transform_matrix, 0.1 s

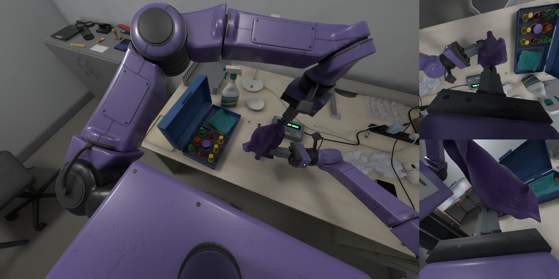R 416 -107 181, -24 97 -5, 89 20 -41, 2. L 453 -83 332, -5 1 -100, 33 94 0, 3. Base. Head 25 62. Camera 109 27 698, 43 20 -88, 42 -91 0
right matrix: 0.390 0.890 -0.239 0.416 0.139 0.199 0.970 -0.107 0.910 -0.411 -0.046 0.181; gripper: 0.002
left matrix: -0.943 0.330 -0.048 0.453 0.329 0.944 0.015 -0.083 0.050 -0.002 -0.999 0.332; gripper: 0.003
base: 0.000 0.000 0.000
head: 0.435 1.082

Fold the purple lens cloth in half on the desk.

right matrix: 0.373 0.897 -0.237 0.416 0.166 0.187 0.968 -0.109 0.913 -0.400 -0.079 0.183; gripper: 0.003
left matrix: -0.959 0.279 -0.057 0.452 0.279 0.960 0.009 -0.081 0.057 -0.007 -0.998 0.332; gripper: 0.001
